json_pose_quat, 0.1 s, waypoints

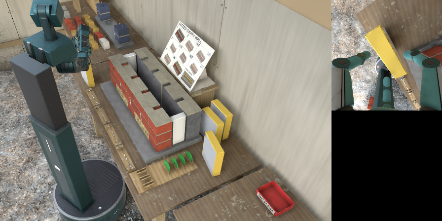R 472 400 1001, 0 0 -100, 12 -99 0, 88, tips 0 -52 153, 46 26 152, -45 26 153. Base. Camera -705 -1222 2245, 59 43 -68, 59 -81 0
{"arm": {"position": [0.472, 0.400, 1.001], "rotation": [0.000, -0.998, -0.058, -0.002], "gripper": 0.088, "thumb": [0.000, -0.052, 0.153], "index": [0.046, 0.026, 0.152], "middle": [-0.045, 0.026, 0.153]}, "base": [0.000, 0.000, 0.000]}

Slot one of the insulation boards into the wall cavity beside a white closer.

{"arm": {"position": [0.474, 0.400, 0.980], "rotation": [0.001, -0.998, -0.057, -0.002], "index": [0.046, 0.027, 0.152], "middle": [-0.046, 0.027, 0.152]}}
